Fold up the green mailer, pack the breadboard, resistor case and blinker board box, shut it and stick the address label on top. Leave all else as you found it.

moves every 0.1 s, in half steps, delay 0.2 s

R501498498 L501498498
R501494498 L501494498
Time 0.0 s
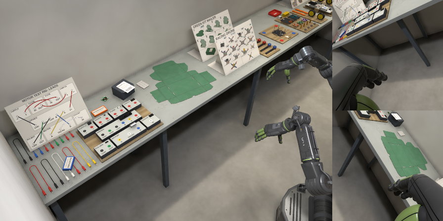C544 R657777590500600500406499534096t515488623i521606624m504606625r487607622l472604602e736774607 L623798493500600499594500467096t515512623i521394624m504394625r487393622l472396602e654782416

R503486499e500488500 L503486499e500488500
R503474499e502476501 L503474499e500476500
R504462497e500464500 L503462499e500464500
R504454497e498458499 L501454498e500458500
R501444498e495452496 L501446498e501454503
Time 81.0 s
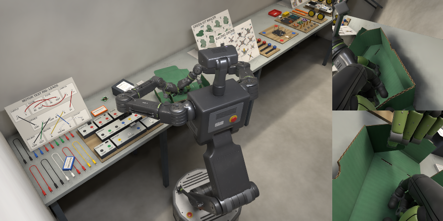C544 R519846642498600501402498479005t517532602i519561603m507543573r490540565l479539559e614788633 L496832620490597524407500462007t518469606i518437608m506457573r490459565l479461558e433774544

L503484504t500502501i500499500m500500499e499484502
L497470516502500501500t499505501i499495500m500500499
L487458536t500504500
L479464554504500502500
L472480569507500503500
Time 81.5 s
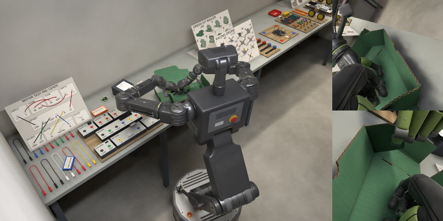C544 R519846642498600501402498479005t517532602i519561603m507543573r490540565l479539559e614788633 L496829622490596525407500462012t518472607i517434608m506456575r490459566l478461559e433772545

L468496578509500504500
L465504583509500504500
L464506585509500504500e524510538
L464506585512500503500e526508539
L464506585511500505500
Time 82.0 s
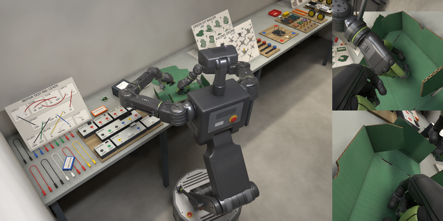C544 R519846642498600501402498479005t517532602i519561603m507543573r490540565l479539559e614788633 L489823640488594531407500463017t518475607i517431608m506456575r490459566l478461559e437772553

L465506583511498505500
L475506561507498503500
L489504528504500502500
L497502507
hold
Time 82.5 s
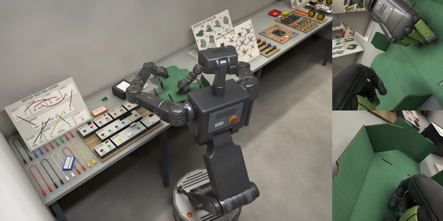C544 R519846642498600501402498479005t517532602i519561603m507543573r490540565l479539559e614789633 L480825661485591538407500462017t518475607i517431608m506456575r490459566l478461559e446776564

hold
L497512501
L494532499t499499500i500502500
L494544499t500498499i501502499m500500499r500500499
L497542501t500495498i501505498m500500497r500500498l501499498
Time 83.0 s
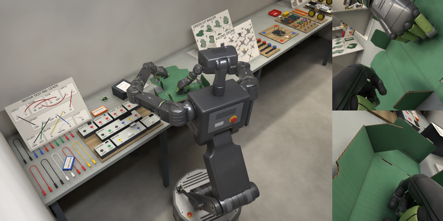C544 R519846642498600501402498479005t517532602i519561603m507543573r490540565l479539559e614789633 L479827661484591539407500463017t518475607i517431608m506456575r490459566l478461559e446777565

L499530502t500497499i500503499m500500499r500500499l501500500
L499518502t501491497i501508497m500500498r500500498l500499498
L500512500t501486495i502513494m500500497r500500497l500500497
Lt502485494i503513494m500500497
Lt500506502i499495503m500500502r500500502l500500502
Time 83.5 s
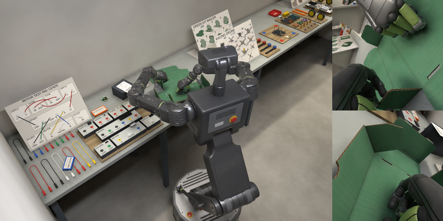C544 R519846642498600501402498479005t517532602i519561603m507543573r490540565l479539559e614789633 L479834661484591539407500462006t518468604i518438606m506456572r490459564l479461558e447781564

Lt499507503i498494506m500501504
L503500504t499505503i498492506m500501505r500500502
Lt500499502i500501502r500500501
Lt500496500m500500501
Lt500498499i500503499m500500499
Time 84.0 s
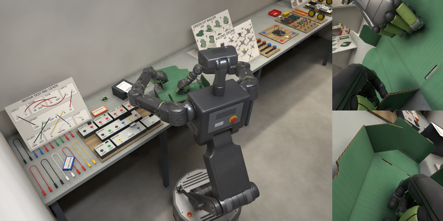C544 R519846642498600501402498479005t517532602i519561603m507543573r490540565l479539559e614789633 L479835661484591539407500463007t517470606i518438608m506457574r490460565l478460559e447782564

Lt501493496i501508496m500500497r500500498l501500499
Lt500498499i500503499m500500499r499500500l501500500
Lt501492497i502507497m500500498r500500498l500500499
Lt501487494i502510494m500500497r500500497l500500497
Lt502484491i503514491
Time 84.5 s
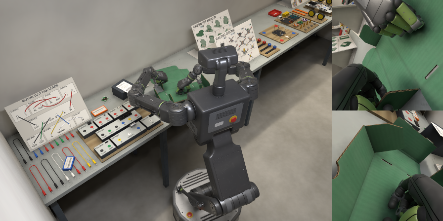C544 R519846642498600501402498479005t517532602i519561603m507543573r490540565l479539559e614789633 L479835661484591539407500463000t518465605i519445606m507456573r490460565l479460559e447782564

Lt502486492i502509494m500500497r500500497
Lt501488494i501508496m500500497r500500497l501499498
Li502509496m500500497l501499498
Lt502483489i503513492m500500497r500500497l501499498
Lt502482488i503514491m500500497r500499497l500500498
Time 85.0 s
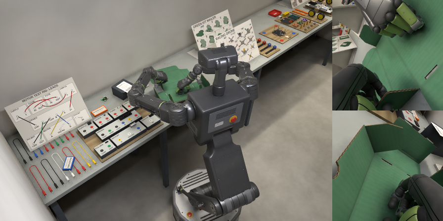C544 R519846642498600501402498479005t517532602i519561603m507543573r490540565l479539559e614789633 L479835661484591539407500463000t518462605i519448605m506455571r490460560l479460555e447782564

L504498500t503480487i504515490m500500497l500500498e498488499
L508496497m500500497l500500498e496486498
L510492489m500500497r499499499l500499498e491490491
L509490480500500500500m500500497r499499499
Rt500497504 L512488470
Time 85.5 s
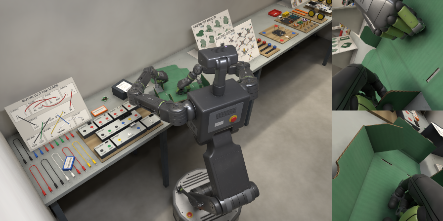C544 R519846642498600501402498479005t517532602i519561603m507543573r490540565l479539559e614788633 L480834661484591539407500463000t517462606i519448606m507454566r490459557l479459552e447780564

L514492465t503479486i504518487m500501498r500499499
L516496461
L517502459
Rt500498504m500500499r500500499l500500499 L517508459
Ri499503504 L519514460i504519485r500499500
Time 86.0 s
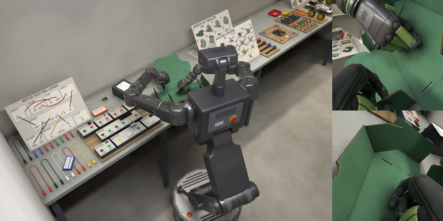C544 R519846642498600501402498479005t517532602i519561603m507543573r490540565l479539559e614788633 L483831653484590540407500462000t516461606i519447608m507455563r490458556l478458551e442778559

Rm500500498r500500498 L521520466
Rl500501499 L522524473
L522526477e496498494
L519528483t505481487i505520483
L519526489
